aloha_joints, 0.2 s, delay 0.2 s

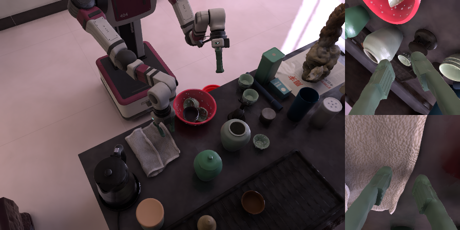R joints 61 -3 46 5 -91 22, 621 -117 45, 21 3 -98, 4 100 4, 28. L joints 35 9 123 21 -108 72, 547 183 186, 67 -28 -68, -46 56 -69, 24. Torso joints 370. Camera 1111 -378 1021, -47 28 -84, 50 86 0
[0.616, 0.160, 2.141, 0.374, -1.881, 1.263, 0.24, 1.068, -0.056, 0.802, 0.080, -1.594, 0.376, 0.28, 0.370]

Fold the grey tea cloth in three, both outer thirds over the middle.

[0.616, 0.160, 2.141, 0.374, -1.881, 1.263, 0.24, 1.085, -0.076, 0.694, 0.043, -1.504, 0.360, 0.28, 0.370]
